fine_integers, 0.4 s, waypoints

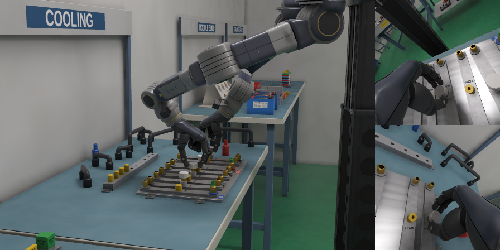R 368 -128 55, 0 0 -100, 81 -59 0, 27, tips 15 26 124, 24 67 125, 6 67 125, -10 43 56, -22 42 51. L 420 93 57, 0 0 -100, 100 10 0, 25, tips 17 -26 124, 24 -66 125, 7 -68 125, -10 -42 56, -22 -42 51. Base. Camera 378 1584 440, 4 -98 -18, -100 -4 0
36850,-12780,5536,28014,14175,45,2660,1503,2558,12435,2387,6704,12496,612,6731,12485,-969,4316,5570,-2188,4195,5102,41981,9322,5670,-21079,-23217,-8,2523,1738,-2648,12411,2363,-6586,12505,667,-6757,12498,-1019,-4249,5610,-2190,-4174,5125,0,0,0

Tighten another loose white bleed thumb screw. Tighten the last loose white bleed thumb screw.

36855,-12858,5458,19465,24607,121,2897,1506,2417,12434,2371,6871,12496,619,6898,12487,-992,4263,5594,-2128,4123,5119,41869,9411,5627,-9389,-29928,-122,2849,1590,-2447,12410,2326,-6820,12512,650,-6928,12503,-1019,-4150,5810,-2190,-4074,5325,14,7,4
